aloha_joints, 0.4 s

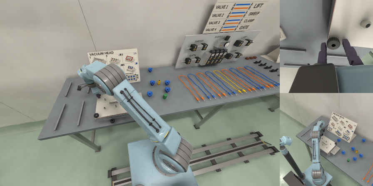R joints -43 48 -8 70 -13 73 83, 555 392 79, 0 0 -100, -94 -34 0, 39. Torso joints 499. Base. Camera 17 168 624, 65 -14 -75, -21 -98 0
[-0.742, 0.846, -0.142, 1.226, -0.227, 1.269, 1.454, 0.54, 0.499, 0.000, 0.000, 0.000]

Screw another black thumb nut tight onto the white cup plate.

[-0.654, 0.835, 0.068, 1.243, -0.391, 1.250, 0.731, 0.54, 0.499, 0.000, 0.000, 0.000]
